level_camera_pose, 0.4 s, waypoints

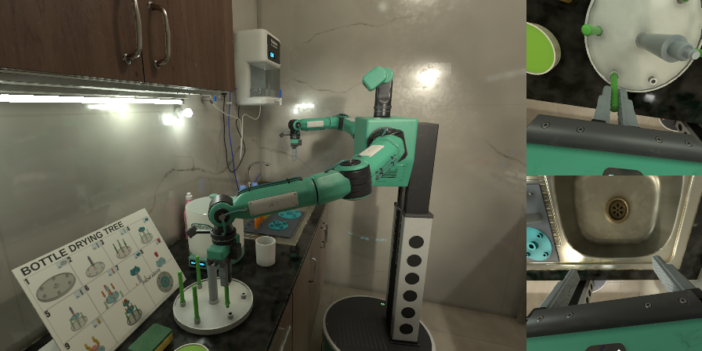R 202 320 1843, 0 100 0, 17 0 99, 110. L -113 470 706, 0 100 1, 33 -1 94, 11. Base. Camera 609, 0 23 97, 100 2 0
R551580711500600500517500599110 L472618426500600501533499594011 B500500500

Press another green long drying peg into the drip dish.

R551580711500600499517501599110 L472619427500600500533500594000
